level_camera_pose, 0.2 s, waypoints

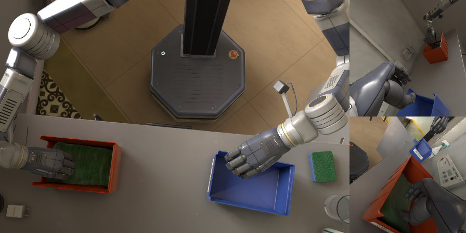R -339 981 48, 5 99 -12, 99 -6 -9, 30, tips 15 24 124, 21 69 125, 4 69 125, -13 70 122, -28 72 109. L 155 836 56, -32 93 -19, 81 38 46, 30, tips 15 -24 124, 21 -70 125, 4 -69 125, -13 -69 122, -28 -72 109. Camera 1067, 0 98 19, 100 0 0
R415745262505599488599494491030t500500500i500500500m500500500r500500500l500500500 L539709264468593481581538546030t500500500i500500500m500500500r500500500l500500500

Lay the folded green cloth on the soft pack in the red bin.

R417739262507599487599492490030 L539709264467593481581538546030m500501500
